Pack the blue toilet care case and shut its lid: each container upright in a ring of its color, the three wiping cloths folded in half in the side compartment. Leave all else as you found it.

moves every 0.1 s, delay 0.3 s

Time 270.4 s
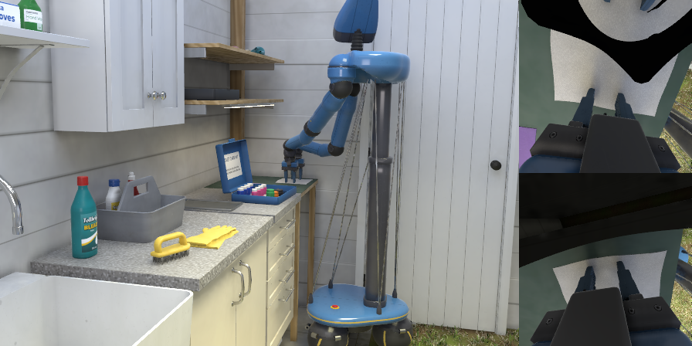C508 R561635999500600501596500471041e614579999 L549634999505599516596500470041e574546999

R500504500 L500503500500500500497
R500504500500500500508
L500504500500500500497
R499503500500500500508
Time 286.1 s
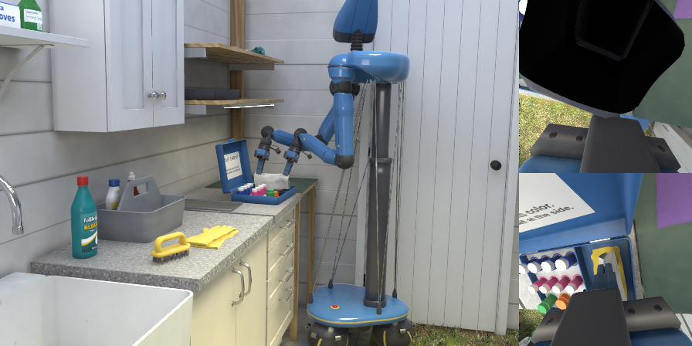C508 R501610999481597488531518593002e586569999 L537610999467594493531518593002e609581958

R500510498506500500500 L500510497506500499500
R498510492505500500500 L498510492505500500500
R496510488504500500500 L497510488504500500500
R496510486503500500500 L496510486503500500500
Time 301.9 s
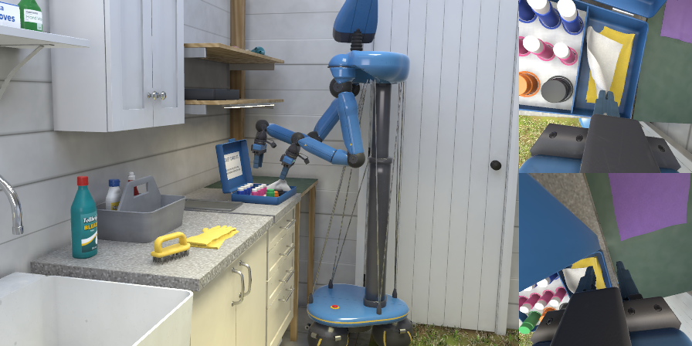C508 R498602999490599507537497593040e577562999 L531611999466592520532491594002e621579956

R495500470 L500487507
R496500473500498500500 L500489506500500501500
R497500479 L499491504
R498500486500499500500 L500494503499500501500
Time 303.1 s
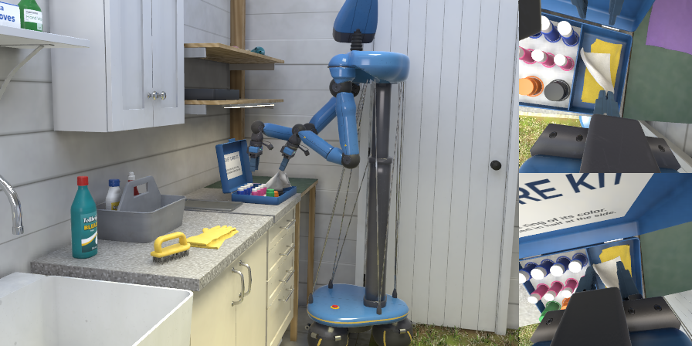C508 R494603999492599508532495595040e570552999 L531601999463591518532495595002e615580957

hold
hold
hold
hold
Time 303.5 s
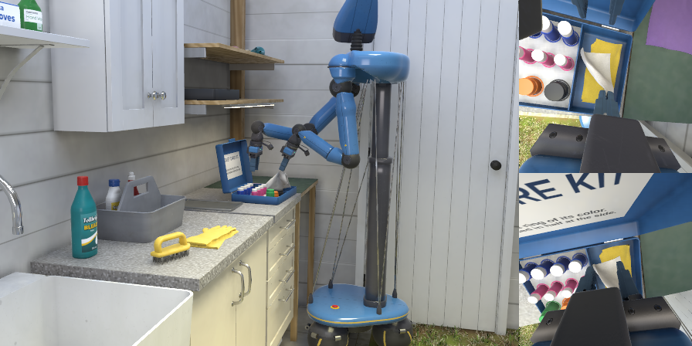C508 R494603999492599508532495595040e570552999 L531601999463591518532495595002e615580957

hold
hold
R502502499499497499500 L503501502
R504505497499494497500 L505501504500499501500
R506507496499492496500 L507502506
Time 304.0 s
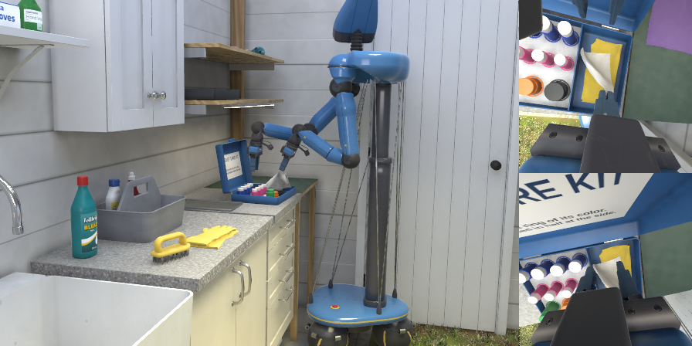C508 R494603999492599508532495595040e570552999 L531601999463591518532495595002e615580957

R507508495499491496497 L508502507500499500500
R508509495499490496500 L508503507500498500500
R508509495498489496500 L509503507500498501500
R508509495498489496500 L509504507500498501500
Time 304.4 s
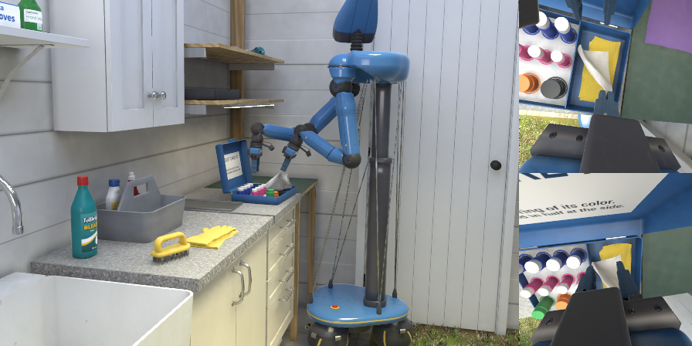C508 R496606999496600506521495598040e569551999 L534602999462591517530495595002e616580955

R508509495498489495500 L509504507501498500500
R509509495498488495500 L509505506501497500500
R508509496499489496500 L509506505500496500500
R508509496499490496500 L509506505500497500500
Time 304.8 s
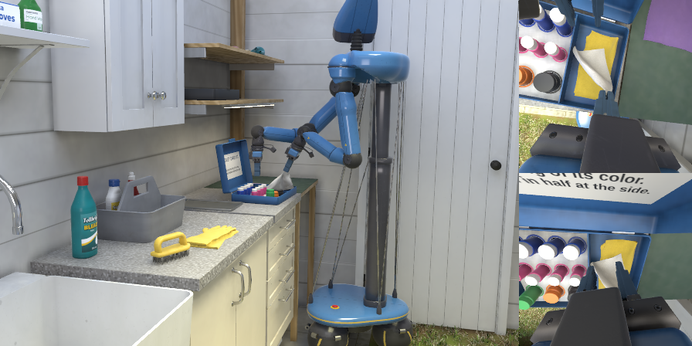C508 R499610999502600503503497600037e569551999 L538604999461591516527495596002e617579952

R507508496499491496500 L508505505500497501500
R505506497499493497500 L506503504
R504504497499495498500 L504502502500498500500
L502501501
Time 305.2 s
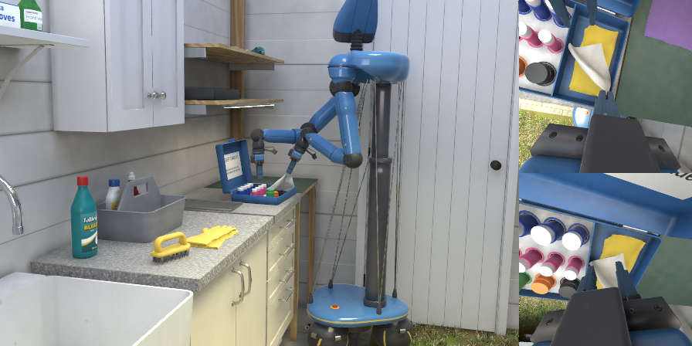C508 R503614999508600502487499599037e569550999 L542607999459590514522495597002e617579948

hold
hold
R503501499500497500497 L500500500503500502500
R506502498500494499500 L500500500506499504500
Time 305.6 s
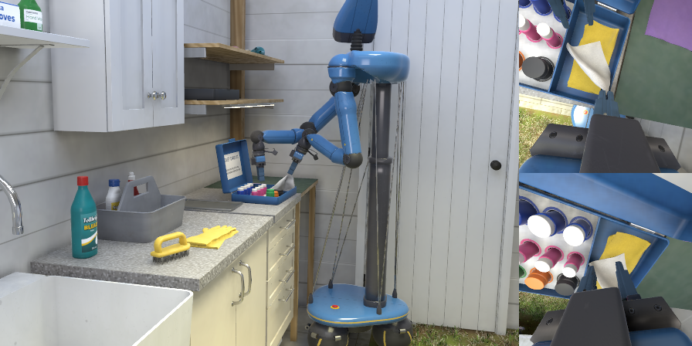C508 R504615999510599501483500598037e568550999 L543607999459590513520495598002e617579948

R510503496501492499500 L501500500506499504500
R512503495501491499500 L501499500506499504500
R512504496501490498500 L500499500505500503500
R512504496501489498500 L500499500505500503500
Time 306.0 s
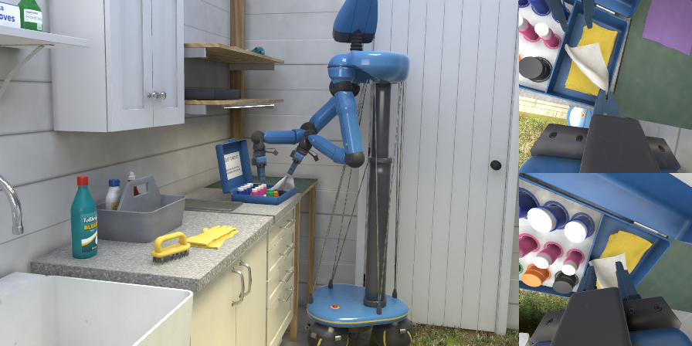C508 R506616999511599503475500597037e570551999 L542608999455587519520490597002e620577944

R512504495501489498500 L500500500505499503500
R512504495501489498496 L500500500504499503500
R512504496501490499500 L500500500503500502500
R511504496501491499500 L500500500502500502500
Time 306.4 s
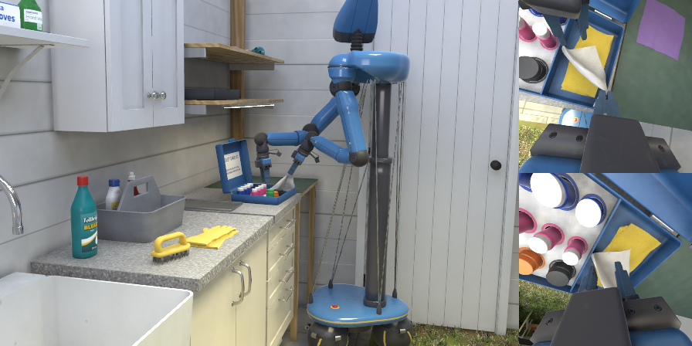C508 R511618997513599506459500591034e572552999 L542607999451584525520483596002e624575941

R508503497500493499500
R505501498500495499500
hold
hold
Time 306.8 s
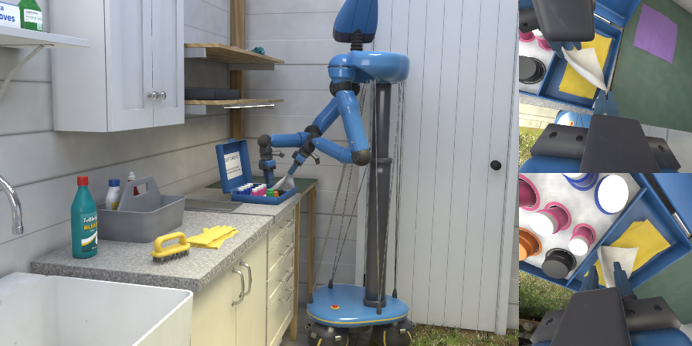C508 R516620996513599509447500585030e575554999 L542607999449581528520480596002e626574939

hold
R501504500
R502509500
R502511500
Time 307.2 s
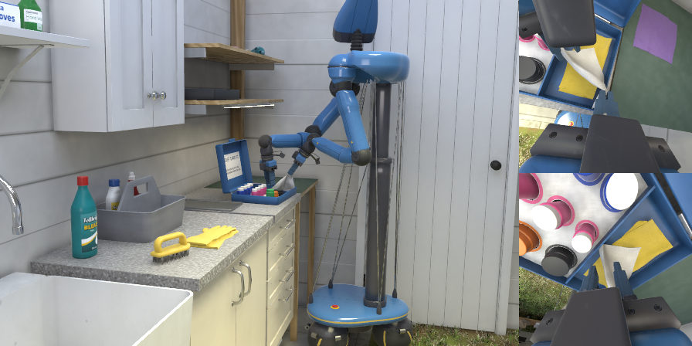C508 R516620995514599509445500584030e575554999 L542608999449581527520480596002e626574939

R501510500
R500507500
R500504500
hold
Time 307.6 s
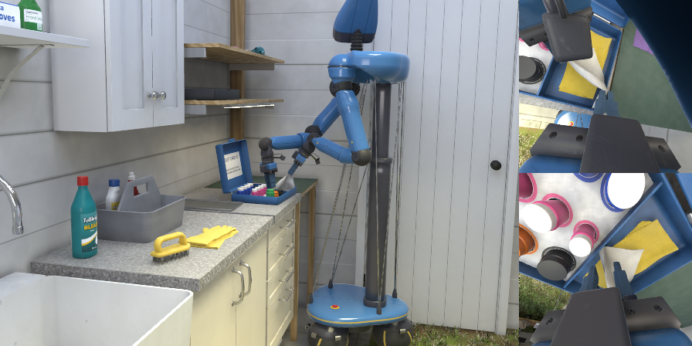C508 R517624995514599509446500584030e575554999 L542607999449581527520480596002e626574939

hold
hold
L501500500503500499500
R500500500500500499500 L501500500506500498500
R500501500 L501500500507500499500
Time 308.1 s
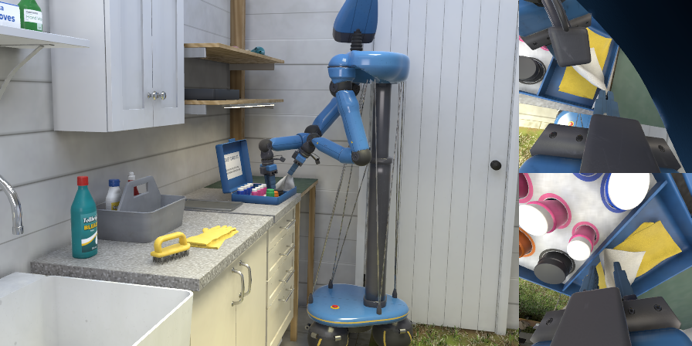C508 R517625995514599509446500584030e575554999 L542607999449581527520480596002e626574939

R501502500 L500499500506500499500
R501504500 L500499499504500499500
R501504500
hold
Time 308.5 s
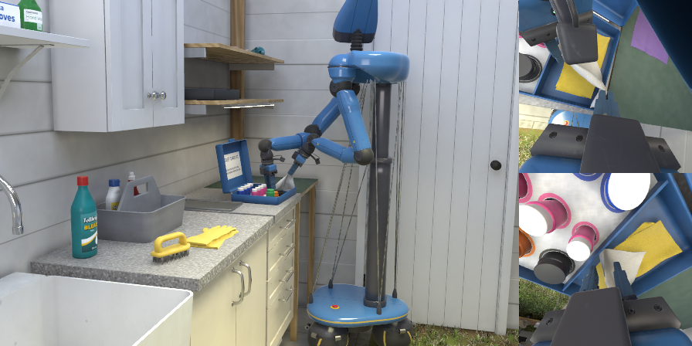C508 R517626995515598509446500584030e574553999 L543608999450580534520472594002e630573939

L500500501
R500500500500500500492
hold
hold
